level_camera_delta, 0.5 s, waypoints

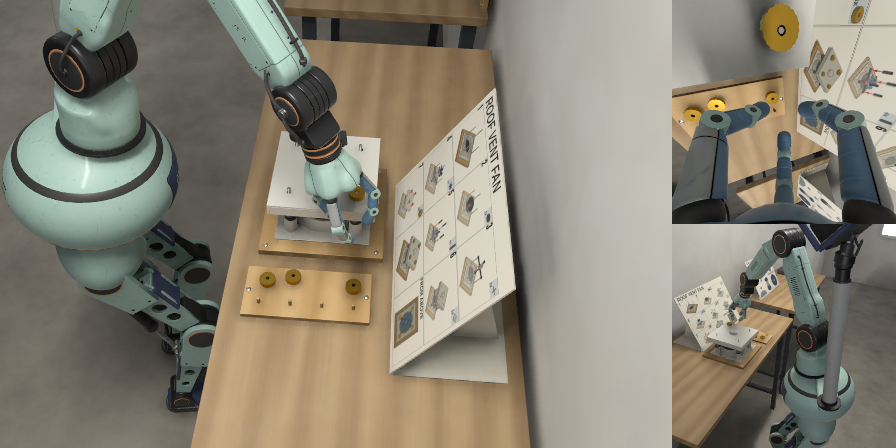R 37 933 779, 30 94 -17, 73 -34 -59, 39, tips 0 -27 147, 24 13 146, -23 14 146. Base. Camera 1071, 1 77 64, 100 -1 0

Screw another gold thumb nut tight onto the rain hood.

R495540471477434513501t500500500i500500500m500500500 B500500500
